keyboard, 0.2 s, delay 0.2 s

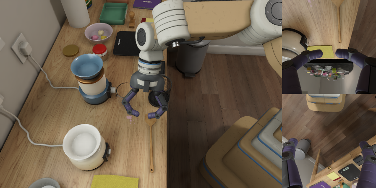R 470 331 515, 0 100 0, -76 0 -65, 126, tips 0 -74 146, 0 74 147. L -1 516 278, -11 88 -45, 99 5 -14, 23, tips 0 20 130, 0 -19 130. Camera 639, -1 82 57, 100 1 0

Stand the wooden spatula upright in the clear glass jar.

L> d8 f22 s21 i8 q2 l2
